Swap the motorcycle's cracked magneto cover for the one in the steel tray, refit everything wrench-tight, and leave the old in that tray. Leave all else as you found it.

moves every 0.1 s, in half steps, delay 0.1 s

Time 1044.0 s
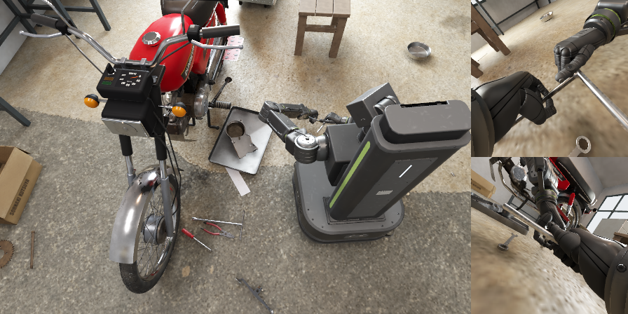C562 R604880503436574519438435545000t550583566i520539547m504538544r490536539l476536540e688813452 L592880504522596483441500419000t515462589i516454589m505462557r492466553l482467548e521791460

Rt500499500 Li505521483m500500498r500500498l500500498
Rt502499500 Lt506475477i506522481m500500498r500500498l500500498
R501500498500500500500t504497501 Lt506475476m500500498r500500498l500500498
Lt506474475i506523479r500500498
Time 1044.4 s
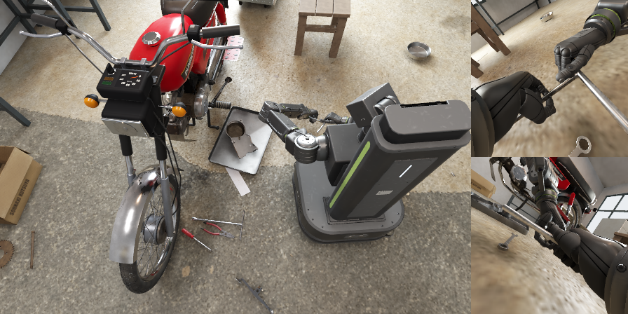C562 R604881503436574519438435545000t550583566i520539547m504538544r490536539l476536540e688813452 L592879504522596484441500419000t515461590i516454591m505462555r492466551l482467546e521791460

Rt503498501 Lr500500498l500499498
R500498500l500501499 Lm500501499r500499498
Ri500501496m500502496r500502497 Lt506476475i506524478
Ri499499500m500500501r500499501l500499502 Ll500499499
Ri499500517m500499520r501498519l500499517 Lt507475474r499499499
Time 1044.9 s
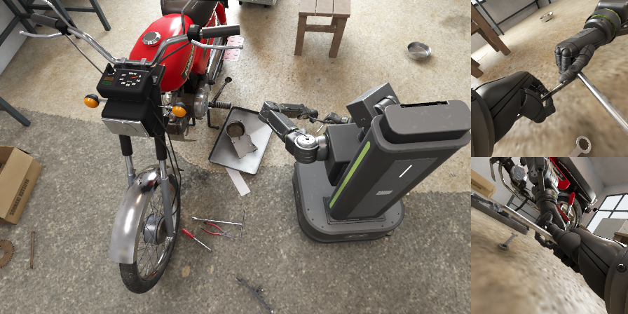C562 R604881503436574519438436545000t554581567i520539547m504537544r490535539l476536540e688813452 L592879504522596484441500419000t515460590i516453591m505462553r492466548l482466544e521791460

Ri499516536m500515542r500510539l499513532 Lt506476475
Ri500529538m500534546r499532546l497523532
Rl497523520 Lr500499499
Rm500521510r499521513l498512506
